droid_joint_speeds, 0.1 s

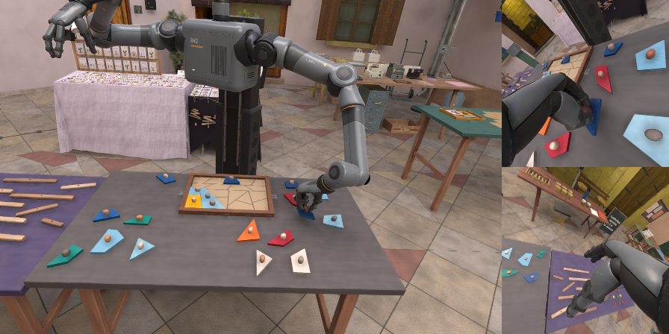R joints 52 73 -21 130 70 -98 58, 526 -208 527, 0 0 -100, 100 0 0, 96, tips 17 -13 122, 29 106 123, 6 107 125, -13 40 67. L joints -16 80 -30 68 -54 74 31, 246 519 62, 0 1 -100, 26 97 1, 11, tips 16 -33 123, 25 -60 124, 6 -59 124, -13 -42 57. Torso joints 708. Base. Camera 1073 706 674, -77 -40 -49, -49 87 6

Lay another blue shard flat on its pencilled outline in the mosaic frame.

[0.04, -0.03, -0.04, -0.02, -0.02, -0.02, 0.01, 0.00, 0.000, 0.000, 0.000, 0.000, 0.000, 0.000, 0.000, 0.000, 0.000, 0.000, 0.000, 0.000, -0.84, 0.23, 0.46, 1.03, 0.47, -0.94, 0.68, 1.00, 0.000, 0.000, 0.000, 0.000, 0.000, 0.000, 0.000, 0.000, 0.000, 0.000, 0.000, 0.000, -0.001, 0.000, 0.000, 0.00]
